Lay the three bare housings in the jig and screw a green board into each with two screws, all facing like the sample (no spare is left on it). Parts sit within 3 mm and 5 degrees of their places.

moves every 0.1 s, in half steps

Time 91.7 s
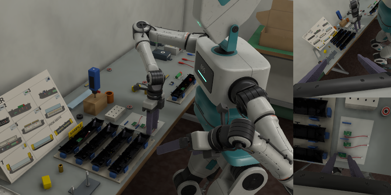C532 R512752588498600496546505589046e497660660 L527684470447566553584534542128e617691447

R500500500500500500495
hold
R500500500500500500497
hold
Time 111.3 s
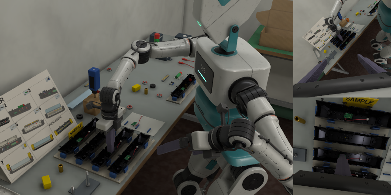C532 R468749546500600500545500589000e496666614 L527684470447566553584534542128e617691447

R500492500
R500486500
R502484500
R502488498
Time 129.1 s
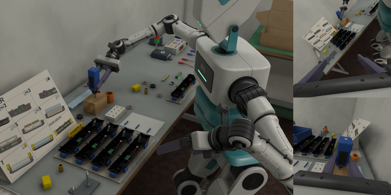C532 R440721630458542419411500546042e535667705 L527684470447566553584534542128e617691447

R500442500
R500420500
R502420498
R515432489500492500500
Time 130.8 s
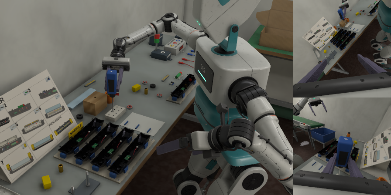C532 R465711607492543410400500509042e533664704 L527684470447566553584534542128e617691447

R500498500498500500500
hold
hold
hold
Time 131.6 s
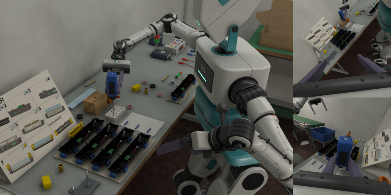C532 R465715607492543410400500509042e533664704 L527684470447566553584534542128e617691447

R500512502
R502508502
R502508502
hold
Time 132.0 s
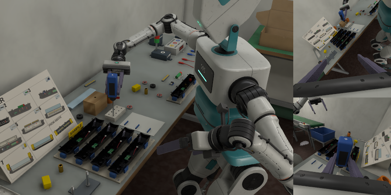C532 R465716607492542410400500509042e533665704 L527684470447566553584534542128e617691447

hold
hold
hold
R502508502
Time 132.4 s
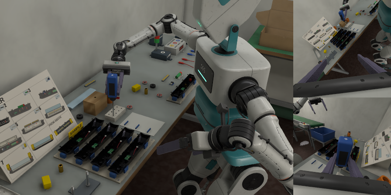C532 R465716607492543410400500509042e533665704 L527685470447566553584534542128e617691447

hold
hold
hold
hold
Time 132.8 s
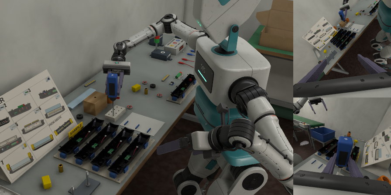C532 R465716607492542410400500509042e533665704 L527684470447566553584534542128e617691447

hold
hold
hold
hold
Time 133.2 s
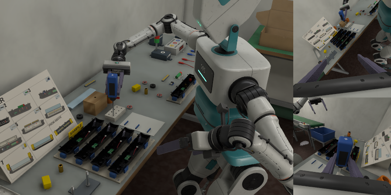C532 R465716607492542410400500509042e533665704 L527684470447566553584534542128e617691447

hold
hold
hold
hold
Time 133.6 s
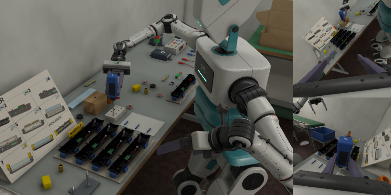C532 R465716607492543410400500509042e533665704 L527684470447566553584534542128e617691447

hold
R500502500
R498498498
R498496498
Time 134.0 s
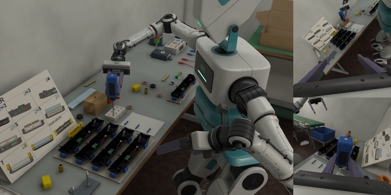C532 R465716607492543410400500509042e533665703 L527684470447566553584534542128e617691447

R500494498
R500490500
R500488500
R500488500
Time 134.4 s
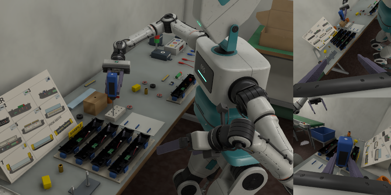C532 R465715607492543410400500509042e533665704 L527684470447566553584534542128e617691447

R500486500
R500480500
R500478500
R500484500
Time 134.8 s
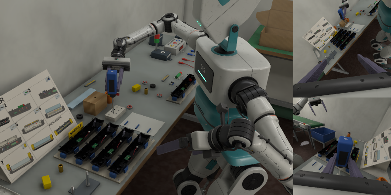C532 R465711607492543410400500509042e533664704 L527684470447566553584534542128e617691447

hold
hold
hold
R494478480
R487458456
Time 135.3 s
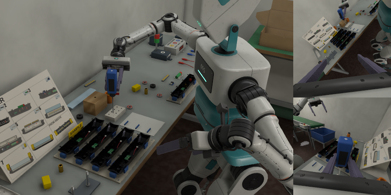C532 R465710606492543410400500509042e533664703 L527684470447566553584534542128e617691447

R480462428e452474467
R474480409
R470494400
R470502400
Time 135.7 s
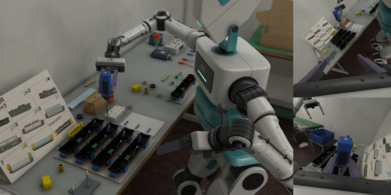C532 R459704587493544410400500508042e520659694 L527685470447566553584534542128e617691447

R470504400
R470508400
R470510400500500500500e443494423
R472514402
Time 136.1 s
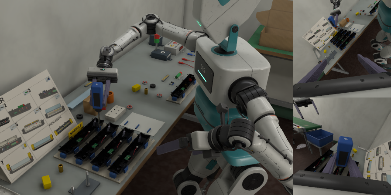C532 R453706564493544410400501508042e506658679 L527685470447567553584534542128e617691447

R473514413
R478518428
R485526456
R493532484
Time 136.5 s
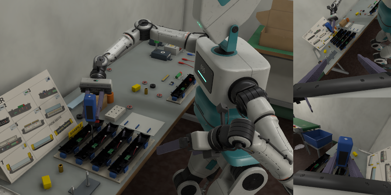C532 R448709549493544410400501508042e499661665 L527684470447566553584534542128e616691447

R496520499
hold
hold
R502500500
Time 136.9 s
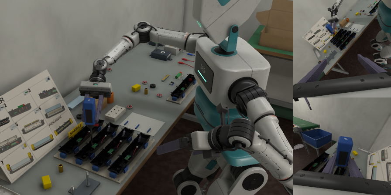C532 R448713548493544410400500508042e499663664 L527684470447566553584534542128e616691447

hold
hold
hold
R502502500
R502506502
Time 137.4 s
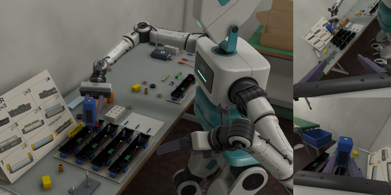C532 R448714548493544410400501508042e499663665 L527684470447566553584534542128e616691447

R502506502
R500504500
R500504500
hold
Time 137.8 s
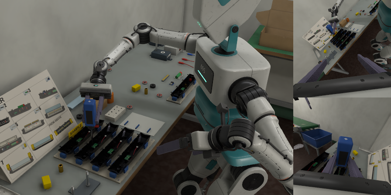C532 R448715549493543410400500508042e499664665 L527684470447566553584534542128e616691447

hold
R502496500
R502490500
R500488500
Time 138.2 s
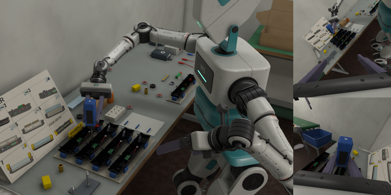C532 R448714549493544410400501508042e499663665 L527685470447566553584534542128e616691447

hold
hold
hold
hold
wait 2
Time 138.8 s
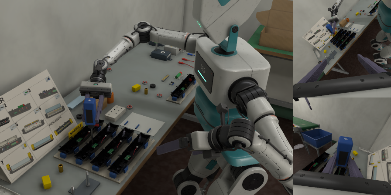C532 R448713549493544410400500508042e499663665 L527684470447566553584534542128e616691447

R500502500498500502500
R498506498
R498506500
R500504500
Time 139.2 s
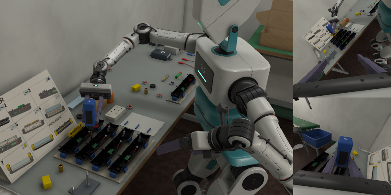C532 R448715548493543410400500508042e499664665 L527684470447566553584534542128e616691447

R502504500
hold
hold
R500496500
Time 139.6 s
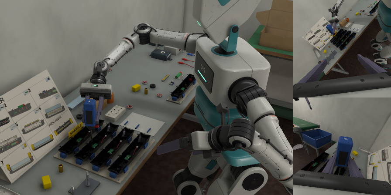C532 R448715548493542410400500508042e499665665 L527684470447566553584534542128e616691447

R500490500
R500488500
hold
hold
